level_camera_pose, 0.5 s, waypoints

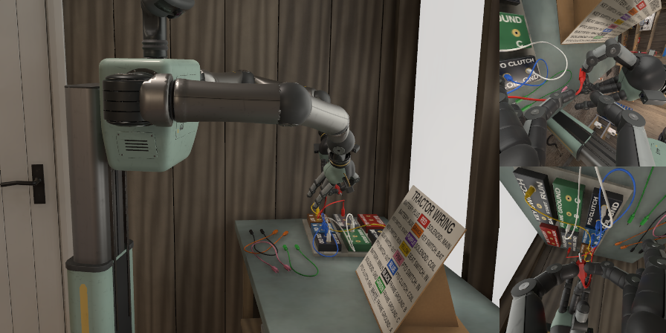R 278 394 1649, 11 77 63, -95 28 -18, 5, tips 0 -14 129, 23 86 141, 0 9 131, -23 87 141. L 264 352 1695, -3 64 -77, -10 -77 -63, 21, tips 0 20 145, 23 -102 129, 0 -19 147, -23 -98 133. Base. Camera 606, 0 19 98, 100 -1 0
R569598662511577563405528482005t500500500i500500500m500500500r500500500 L566588674497564423490423437021t500500500i500500500m500500500r500500500 B500500500

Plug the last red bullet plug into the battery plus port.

R570598662511577563405527482000t500503498m500497498 L569595667497564424482424437020r500495495
